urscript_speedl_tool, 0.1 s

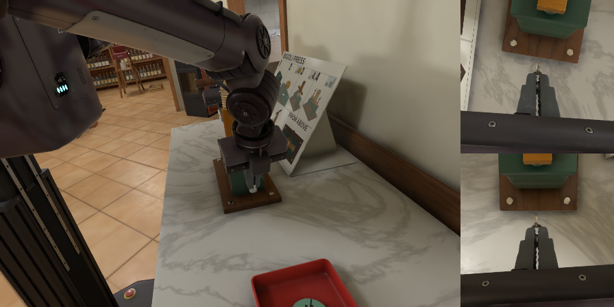R 2 299 463, -8 92 37, 97 -1 24, 3. L -50 299 797, 10 93 -36, -97 1 -24, 3. Base. Camera 400, -7 44 89, 99 15 0

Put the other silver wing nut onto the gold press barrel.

speedl(in_tool([0.143, 0.010, -0.155, 0.18, 0.04, -0.42]), a=5) # right
rq_move(255) # right
speedl(in_tool([0.146, 0.008, -0.161, 0.16, -0.02, -0.45]), a=5) # left
rq_move(255) # left
set_base([0.000, 0.000, 0.00])
